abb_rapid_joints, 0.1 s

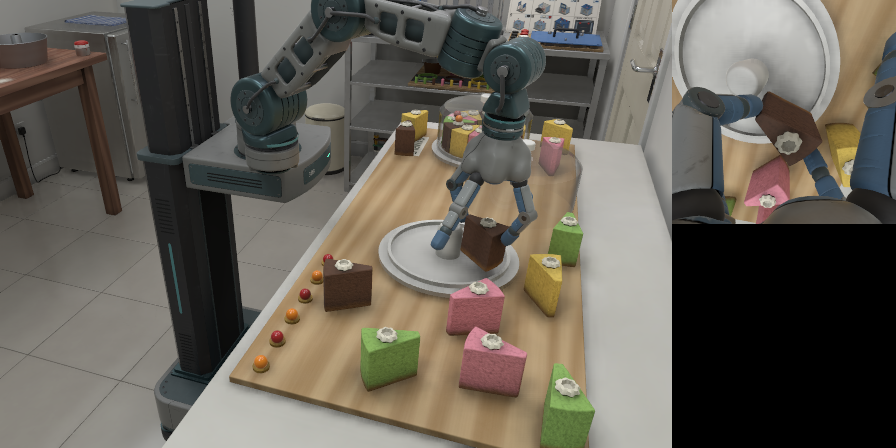R joints 61 -44 37 71 0 75 13, 582 -277 112, -4 1 -100, 87 -50 -4, 68, tips 0 -43 157, 119 0 142, 0 45 157, -119 0 142. Torso joints 586. Base. Camera 619 -1132 574, -28 82 -49, 95 33 0
MoveAbsJ [60.7,-44.1,36.9,70.6,0.0,74.7,13.3], vmax, fine, tool0;
g_MoveTo 68.4;
Set_thumb [0.0,-42.9,157.0];
Set_index [119.3,0.0,142.5];
Set_middle [0.0,44.5,157.3];
Set_ring [-119.3,0.0,142.4];
Set_torso [585.5];
Set_base [0.0,0.0,0.0];

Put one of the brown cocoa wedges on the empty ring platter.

MoveAbsJ [58.4,-40.2,40.4,67.4,-3.5,77.5,15.0], vmax, fine, tool0;
g_MoveTo 53.9;
Set_thumb [0.0,-41.1,156.7];
Set_index [119.4,0.0,142.7];
Set_middle [0.0,41.4,156.7];
Set_ring [-119.4,0.0,142.7];
